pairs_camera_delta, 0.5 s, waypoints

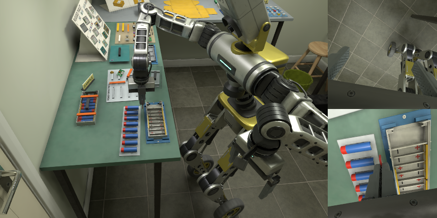R -99 -34 1096, -3 73 69, 99 -7 11, 2. L 224 178 644, -2 73 68, -46 -61 65, 110. Base. Camera 1623, 2 -73 -68

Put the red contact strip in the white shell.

R: position x=+35 y=+92 z=-81 rotation rx=-0.7 ry=+0.8 rz=+0.5 grip=-2 | L: position x=+0 y=+0 z=+0 rotation rx=+0.1 ry=+0.0 rz=+0.0 | base forward=+0 left=+0 turn_left=+0.0
